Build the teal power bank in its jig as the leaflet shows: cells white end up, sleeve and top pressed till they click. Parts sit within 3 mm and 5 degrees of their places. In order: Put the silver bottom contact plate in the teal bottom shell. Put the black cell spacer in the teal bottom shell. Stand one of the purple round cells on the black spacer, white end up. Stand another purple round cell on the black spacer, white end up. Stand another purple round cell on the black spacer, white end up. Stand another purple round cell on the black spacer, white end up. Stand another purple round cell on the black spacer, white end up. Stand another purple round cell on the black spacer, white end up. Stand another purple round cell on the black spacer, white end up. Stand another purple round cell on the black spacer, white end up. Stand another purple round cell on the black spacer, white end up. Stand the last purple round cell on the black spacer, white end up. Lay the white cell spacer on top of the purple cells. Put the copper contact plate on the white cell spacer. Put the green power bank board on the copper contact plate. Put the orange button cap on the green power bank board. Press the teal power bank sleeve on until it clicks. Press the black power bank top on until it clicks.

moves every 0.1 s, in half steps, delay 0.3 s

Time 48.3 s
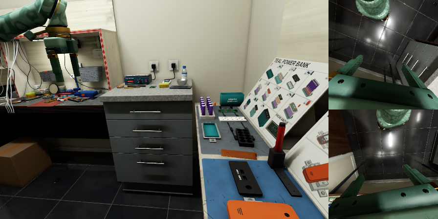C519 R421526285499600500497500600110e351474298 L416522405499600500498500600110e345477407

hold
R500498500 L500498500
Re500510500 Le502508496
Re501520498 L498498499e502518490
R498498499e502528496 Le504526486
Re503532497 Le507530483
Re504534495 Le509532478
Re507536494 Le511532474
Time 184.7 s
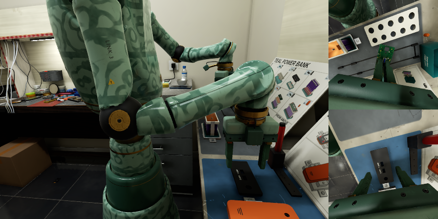C519 R549576345500600500599500486068e478533335 L567561449501600500568499573006e521509507

L450498427500558500500e502516453
L450500427500558500500e505512452
L451500430500556500500e506510450
L457500436499550502500e504508454
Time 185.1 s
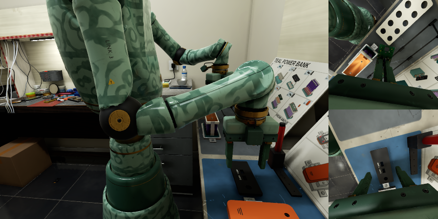C519 R549576345500600500599500486068e478533335 L556561433500600499593500536006e523512498

L467502449499540502500e502506460
L477504467500526500500e498506473
L486506481500514500500
L494506493500506500500
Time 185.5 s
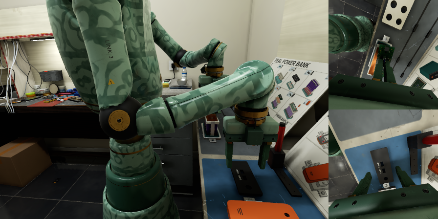C519 R549576345500600500599500486068e478533335 L547561418499600499600501496006e523515488

L498506499
hold
hold
hold
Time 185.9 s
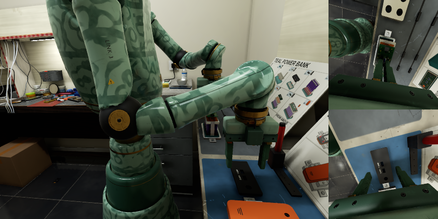C519 R549576345500600500599500486068e478533335 L544563415500600500599500486006e523516484

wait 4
L499502502
L501506503
L501508503
L501508503
L499510502
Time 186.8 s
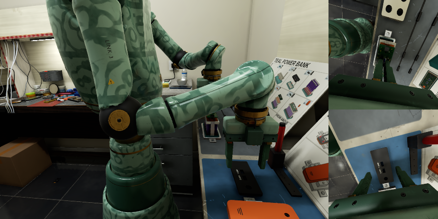C519 R549576345500600500599500486068e478533335 L544563415499600500599501486006e523516484

L500510500
L500508500
hold
hold
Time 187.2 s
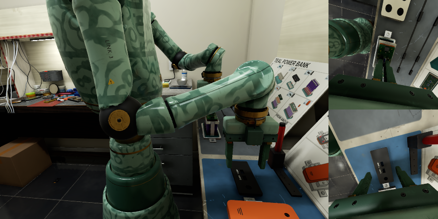C519 R549576345500600500599500486068e478533335 L544566415499600500599501486006e522517484

hold
L498500499500500500512
hold
L500498500
hold
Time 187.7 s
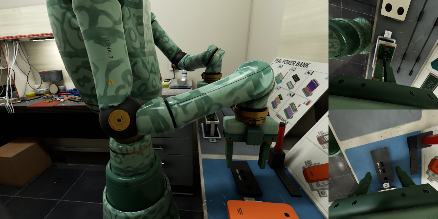C519 R549576345500600500599500486068e478533335 L544566415500600500599500486006e521517484

L501488503500502500500
L501472507500504500500
L509464530500516500500
L521470563500534500500
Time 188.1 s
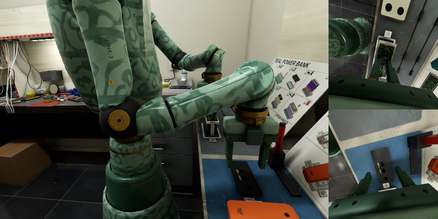C519 R549576345500600500599500486068e478533335 L544566415499600500599501486018e522517484

L527482590500550500503e492486575
L532492600500556500500e482490579
L532498605502558501500e478486578
L534500605502558501500e475482574
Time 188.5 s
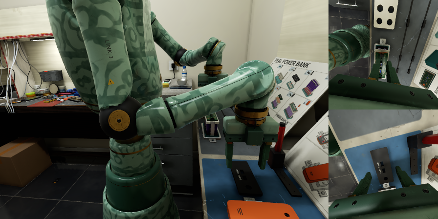C519 R549576345500600500599500486068e478533335 L548560425500600499595500468018e524513491

L535500604500558500503e473482569
L533498603500558500500e472480562
L533498603503558499500e471478557
L535500604501558498500e474478552
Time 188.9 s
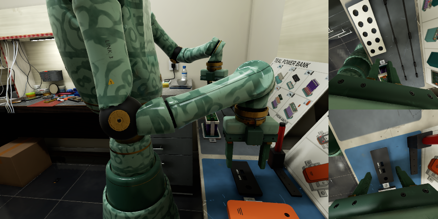C519 R549576345500600500599500486068e478533335 L555559448499600499571500430024e519510508

L534500605500558500504e474480547
L532500605500558500500
L533514601501556498500
L531536591501552498500
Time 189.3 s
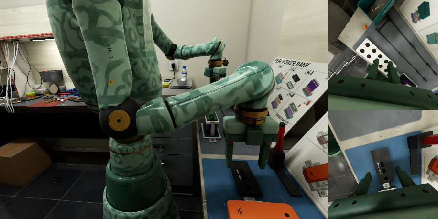C519 R548576345500600500599500486068e478533335 L563559471500600499535500406028e513506521

L524556573501542498500
L516570546501526498500
L506568522503514499500
L501546507
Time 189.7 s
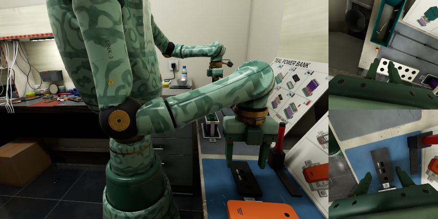C519 R549576345500600500599500486068e478533335 L570565492499600499495499400028e508503528

L499528497
L499514497
L499506497
hold
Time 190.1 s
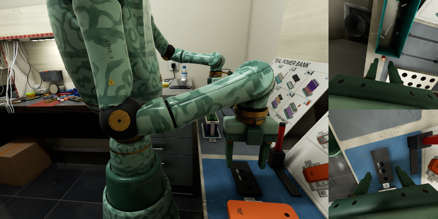C519 R549576345500600500599500486068e478533335 L571577497499600500485500401028e507507526

hold
L500500500
hold
hold
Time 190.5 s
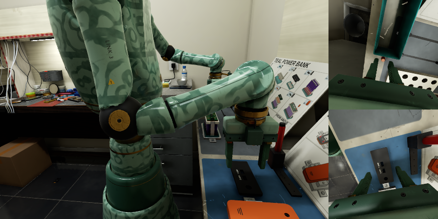C519 R549576345500600500599500486068e478533335 L571578497500600500486500401028e507508525

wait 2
L500512500
L500524500
L500524500
L499518502
L498510499
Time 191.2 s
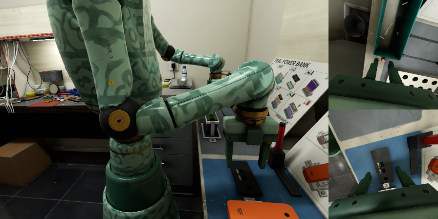C519 R549576345500600500599500486068e478533335 L571580497500600500486500401028e507508524

L498506499
hold
hold
L500498500498500499480
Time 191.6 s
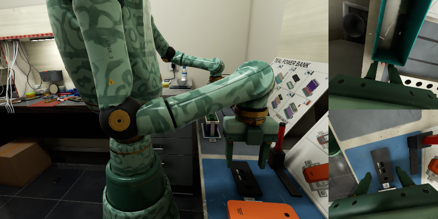C519 R549576345500600500599500486068e478533335 L571584497500600500486500401028e507509523

hold
L500500500500500500500
hold
hold
